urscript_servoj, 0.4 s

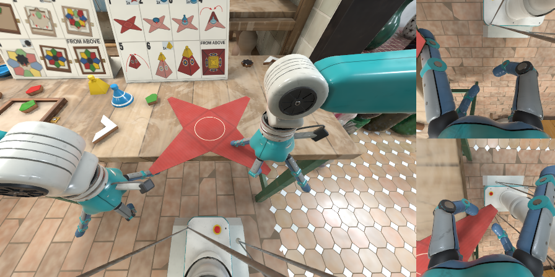R joints 44 31 -78 104 54 -88 -55, 295 -142 830, -11 -12 -99, -71 70 -1, 36, tips 0 -25 111, 96 0 109, 0 25 111, -97 0 108. L joints 29 45 -81 120 -145 80 -50, 220 200 800, 0 2 -100, -70 -71 -2, 36, tips 0 25 111, 94 0 110, 0 -25 111, -95 0 110. Torso joints 577. Base. Head 0 55. Camera 147 0 1160, 57 0 -82, 0 -100 0
servoj([0.7738, 0.5479, -1.3639, 1.8066, 0.9437, -1.5417, -0.9544]) # right
rq_move(182) # right
set_thumb([0.000, -0.025, 0.111]) # right
set_index([0.096, 0.000, 0.109]) # right
set_middle([0.000, 0.025, 0.111]) # right
set_ring([-0.097, 0.000, 0.108]) # right
servoj([0.5133, 0.7856, -1.4154, 2.0913, -2.5348, 1.3930, -0.8747]) # left
rq_move(182) # left
set_thumb([0.000, 0.025, 0.111]) # left
set_index([0.094, 0.000, 0.110]) # left
set_middle([0.000, -0.025, 0.111]) # left
set_ring([-0.095, 0.000, 0.110]) # left
set_torso([0.577])
set_base([0.000, 0.000, 0.0000])
set_head([-0.0014, 0.9589])

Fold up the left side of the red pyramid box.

servoj([0.7795, 0.5297, -1.3682, 1.7717, 0.9642, -1.5564, -0.9656]) # right
set_ring([-0.101, 0.000, 0.102]) # right
servoj([0.5885, 0.8009, -1.3583, 2.2255, -2.4299, 1.5219, -0.8257]) # left
rq_move(181) # left
set_index([0.097, 0.000, 0.108]) # left
set_middle([0.000, -0.025, 0.112]) # left
set_ring([-0.097, 0.000, 0.108]) # left
set_head([-0.0027, 0.9590])
